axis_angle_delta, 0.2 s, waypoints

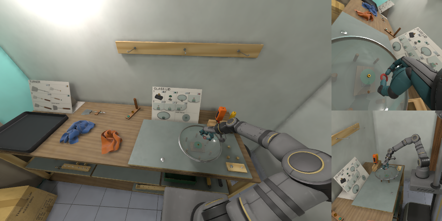R 473 -44 128, -8 6 -99, 64 77 -1, 9, tips 15 24 91, 15 53 92, 5 38 54. Base. Camera 23 167 747, 74 8 -67, 11 -99 0

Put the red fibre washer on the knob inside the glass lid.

position: -0.6 1.7 -2.7; rotation: 0.05 0.03 1.00 9.3; gripper: 0.0; thumb: 0.0 0.7 -0.3; index: 0.1 -0.7 -0.3; middle: 0.0 0.0 0.1
